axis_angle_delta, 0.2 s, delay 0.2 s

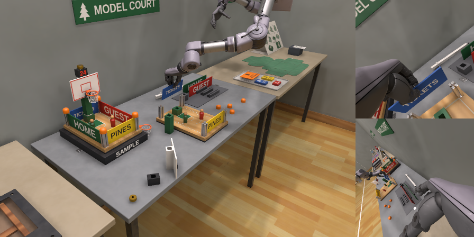R 349 -212 410, -57 67 -48, 82 38 -43, 96, tips 15 -12 123, 26 105 124, 5 106 125, -16 106 122, -40 102 103. L 461 541 188, 17 -9 -98, -89 42 -19, 0, tips 15 -40 123, 21 -54 124, 5 -53 124, -12 -43 55, -28 -40 50. Base. Camera 20 1845 753, 26 -83 -49, -95 -31 1

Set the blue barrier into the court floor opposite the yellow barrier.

right position: 0.0 0.0 0.0; thumb: 0.0 0.0 0.0; index: 0.0 0.0 0.0; ring: 0.0 0.0 0.0
left position: 0.0 0.1 -1.7; rotation: -0.01 -0.34 -0.94 2.2; thumb: 0.2 -2.1 -0.9; index: -0.1 1.2 -0.5; middle: 0.0 1.2 -0.7; ring: 0.0 0.0 0.0; little: 0.0 0.0 0.0
base: 0.0 0.0 0.0
